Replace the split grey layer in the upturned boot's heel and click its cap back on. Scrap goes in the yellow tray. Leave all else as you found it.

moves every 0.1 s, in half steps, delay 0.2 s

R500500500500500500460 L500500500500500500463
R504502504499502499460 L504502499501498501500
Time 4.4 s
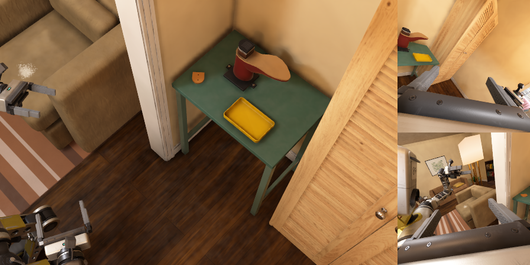C563 R405803344465512593594507534110e420866275 L388792423598510482488458410110e300840468

R512506513496506498460 L513508497504496504500
R525512526492514497470 L532518493509490510500
R541518541485524495500 L552526489515484516500
R555526553479532492500 L567532486520480522500
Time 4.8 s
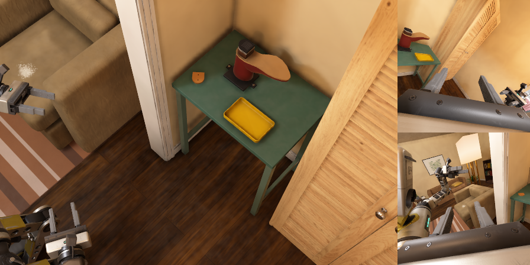C563 R407804346469515594595507531040e420865275 L390793423598513484491459409073e302839468

R563532562476536492500 L576536486521478527500
R567536564473538494500e504432475 L583536491521478530500
R570540561473538497500e517442507 L585532494521478532500
R570542558475538498500e529464539 L587528498518478532500
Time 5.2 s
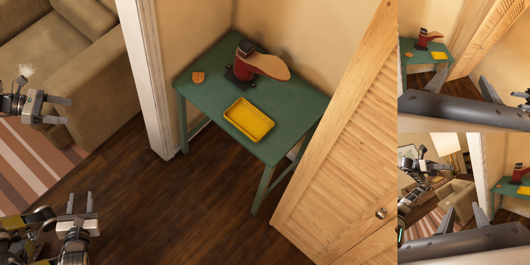C563 R419810359493532595600504506040e420855268 L406800420595532502511473404073e316830464

R569546557475538498500 L585524502515480532500
R562544552476536500500 L580518506512482532500
R554540543479532503500 L573512507507486529500
R542532532484524503500 L555508505506490522500
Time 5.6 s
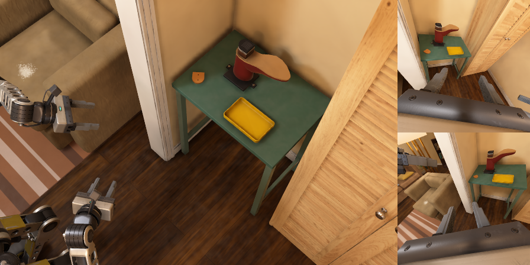C563 R435820371519550585597502478040e426846275 L425806420582553522531491405073e334818452

R527520521489516502500 L534506505503494513500
R514510509493510501500 L518502503501496507500
hold
hold
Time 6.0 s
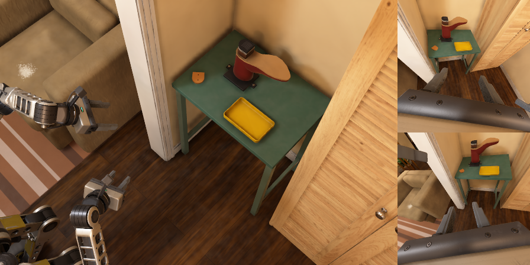C563 R443825377530559575593500462040e430844286 L435808421572563530538500408073e344811439

hold
R499500501
B503500497
B511500488
B522500475
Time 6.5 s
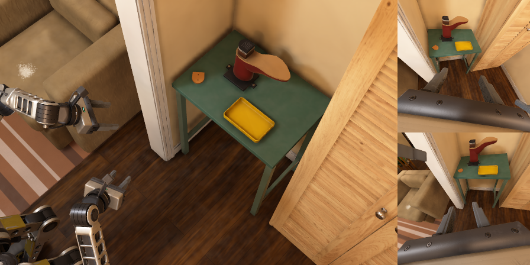C563 R443826378531560574592500461040e431844286 L436808421571564530539500408073e345811438

R504502499 B532499463
B542498453
L503502497 B550497444
R503502500 B556497437
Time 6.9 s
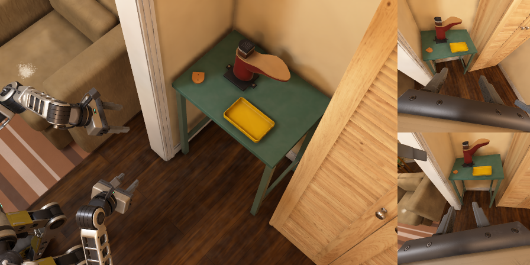C563 R452826374536560572589500455040e433844284 L448808418573563525532500405073e358811441

B561496431
B564496428
B565496426
B565495426
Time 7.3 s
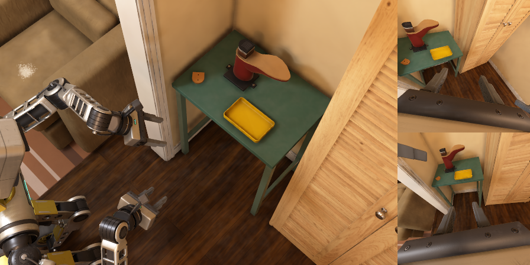C563 R476826360549560563579500439040e440844275 L480808404576564511513500401073e396811444

R499500499 B562495429
B558496434
B552497440
B546498448
